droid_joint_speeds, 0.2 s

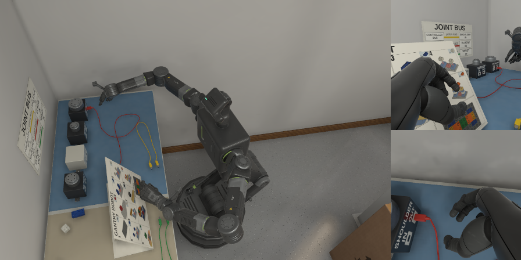R joints 82 74 -78 78 -129 84 -44, 506 -645 104, 54 -6 -84, -44 -87 -22, 32, tips 15 23 124, 23 70 125, 6 70 125, -10 40 66, -22 40 60. L joints 106 55 -123 113 -128 -20 -112, 450 52 166, -4 -81 -59, -68 45 -58, 10, tips 15 -29 124, 15 -66 125, 6 -43 73, -10 -40 66, -21 -39 59. Torso joints 278. Base. Camera 606 848 1652, -28 -54 -79, -90 43 3

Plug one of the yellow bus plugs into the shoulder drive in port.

[0.02, 0.11, 0.04, 0.30, 0.13, 0.02, -0.21, 0.66, 0.000, 0.000, 0.000, 0.000, 0.000, 0.000, 0.000, 0.000, 0.000, 0.000, 0.000, 0.000, 0.000, 0.000, 0.000, 0.01, -0.04, 0.12, 0.05, 0.41, 0.34, 0.34, 0.84, 0.000, 0.000, 0.000, 0.000, 0.000, 0.000, 0.000, 0.000, 0.000, 0.000, 0.000, 0.000, 0.000, 0.000, 0.000, 0.000, 0.000, 0.000, 0.00]
